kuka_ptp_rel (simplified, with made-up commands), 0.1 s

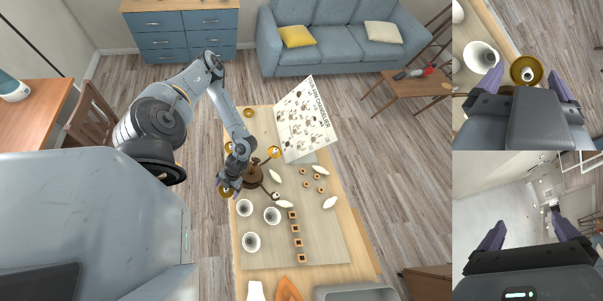R joints -20 139 -18 126 57 -50 26, 579 -395 1482, 98 -5 18, 18 24 -95, 94. L joints 43 69 -95 123 -53 -19 0, 182 252 930, -21 -25 -94, -75 66 -1, 94. Torso joints 611. Base. Head 85 63. Camera 165 62 1724, 4 44 -89, 100 -9 0

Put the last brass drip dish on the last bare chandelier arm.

L: PTP_REL {A1 1.81, A2 2.88, A3 1.42, A4 2.61, A5 -2.72, A6 1.59, A7 1.64}
